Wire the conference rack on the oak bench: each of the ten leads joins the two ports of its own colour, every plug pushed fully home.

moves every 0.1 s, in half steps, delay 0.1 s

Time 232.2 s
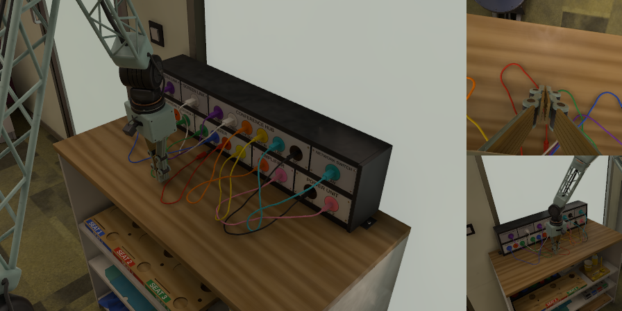C533 R445692515504599510433495574000e423512440

R505488508498496500517
R512480517498492500500
R525484534496484500500
R537496549494476501500
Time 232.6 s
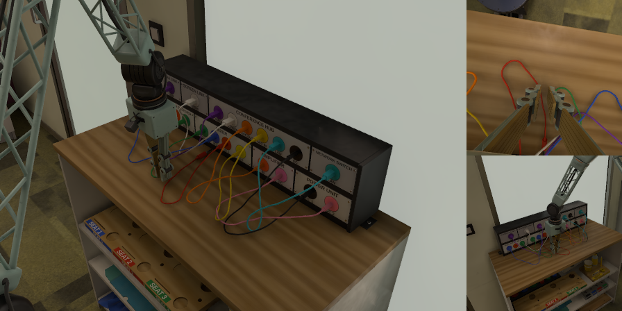C533 R446689517504600509431496572017e423512439

R542502558492474501500
R539502555494474499500
R530502543496480498500
R521502528498486498500
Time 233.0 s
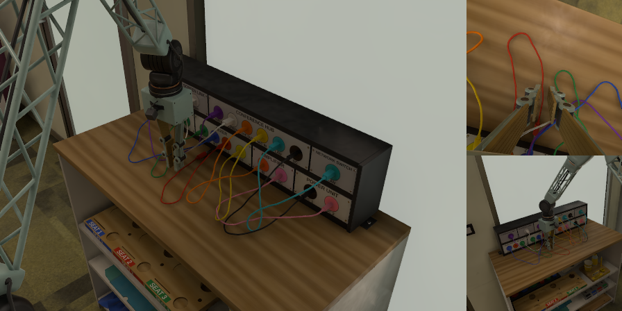C533 R454689528502600503418500558017e428519447

R511500515
hold
hold
R498500500502500500500
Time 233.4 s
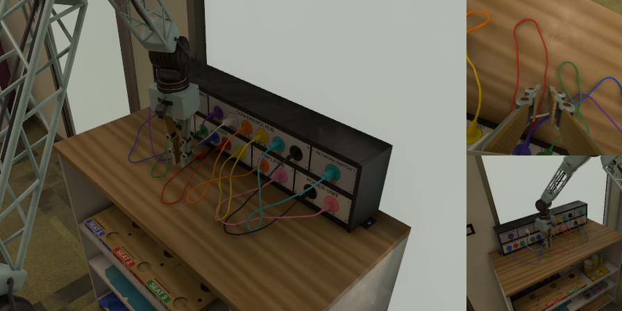C533 R457689532502600502415501553017e430521450

hold
hold
R500516500
R500530498
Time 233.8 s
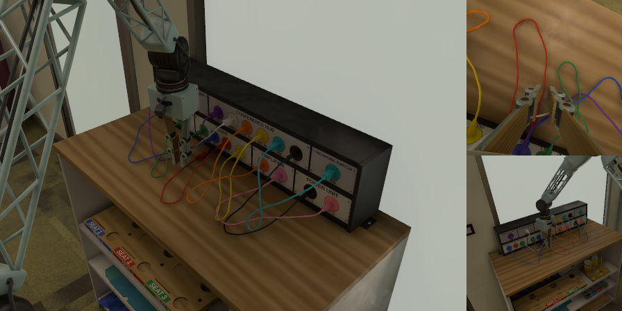C533 R457689532502600503415500553017e430521450

R500532500
R500522498
R500514500
hold
